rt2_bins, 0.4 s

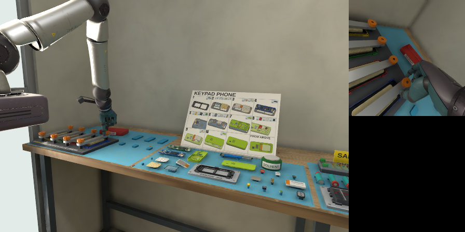R 567 105 855, 0 0 -100, 86 51 0, 23, tips 15 20 124, 15 73 125, 6 43 74, -10 40 66, -21 39 59. Base. Camera -267 -685 1130, 89 43 -17, 44 -90 2

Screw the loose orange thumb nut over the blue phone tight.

0 131 127 128 128 128 124 220 128 132 128 128 125 128 128 128 128 128 128 128 128 128 128 128 128 128
